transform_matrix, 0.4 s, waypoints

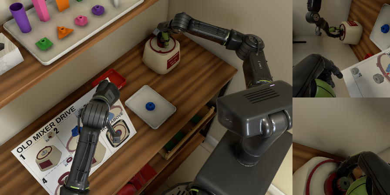R 589 -425 144, 1 0 -100, 88 -48 1, 47, tips 16 16 124, 24 78 125, 7 78 125, -10 40 58, -21 40 53. L 517 61 304, 68 -8 -73, 11 99 0, 31, tips 15 -15 124, 15 -78 126, 6 -44 74, -10 -40 66, -21 -39 60. Base. Camera 65 409 1144, 33 -44 -84, -79 -61 1
right matrix: 0.477 0.879 0.011 0.589 0.879 -0.477 0.003 -0.425 0.008 0.008 -1.000 0.144; gripper: 0.047; thumb: 0.016 0.016 0.124; index: 0.024 0.078 0.125; middle: 0.007 0.078 0.125; ring: -0.010 0.040 0.058; little: -0.021 0.040 0.053
left matrix: -0.721 0.110 0.684 0.517 0.079 0.994 -0.076 0.061 -0.688 -0.001 -0.725 0.304; gripper: 0.031; thumb: 0.015 -0.015 0.124; index: 0.015 -0.078 0.126; middle: 0.006 -0.044 0.074; ring: -0.010 -0.040 0.066; little: -0.021 -0.039 0.060
base: 0.000 0.000 0.000

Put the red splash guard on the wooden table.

right matrix: 0.476 0.880 0.015 0.589 0.880 -0.476 0.002 -0.425 0.009 0.012 -1.000 0.160; gripper: 0.032; thumb: 0.020 0.063 0.106; index: 0.022 0.050 0.118; middle: 0.006 0.051 0.115; ring: -0.010 0.041 0.057; little: -0.021 0.041 0.052
left matrix: -0.720 0.110 0.685 0.516 0.079 0.994 -0.076 0.061 -0.689 -0.001 -0.725 0.305; thumb: 0.015 -0.016 0.124; index: 0.015 -0.079 0.126; middle: 0.006 -0.044 0.075; ring: -0.010 -0.041 0.066
